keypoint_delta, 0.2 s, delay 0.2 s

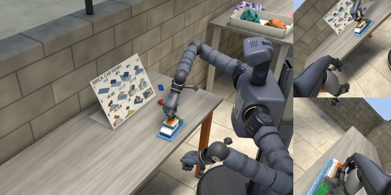R 139 1085 1369, -1 100 -2, -53 -2 -85, 0, tips 19 35 104, 20 52 105, 7 44 66, -10 40 59, -21 39 53. L 195 1014 915, 0 100 -1, 71 0 -71, 44, tips 15 -17 124, 23 -76 125, 7 -76 125, -10 -40 66, -21 -39 60. Base. Camera 1177, 0 57 82, 100 0 0

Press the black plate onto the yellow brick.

R513443530525502540473499458t498467520i495539521m500500507r499501505l500499504 L500500500502499498496499504t500500500i500500500m500500500r500500499l500500500
